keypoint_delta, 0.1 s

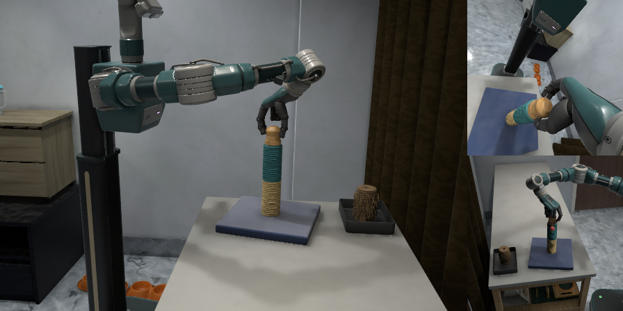R 119 289 1349, 0 100 1, -72 -1 69, 50, tips 15 14 124, 24 79 125, 7 80 125, -10 40 66, -21 39 59. Base. Camera 574, 0 26 97, 100 -1 0

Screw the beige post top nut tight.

R500500501497500501504500495t500503500i500498500m500498500r500500500l500500499
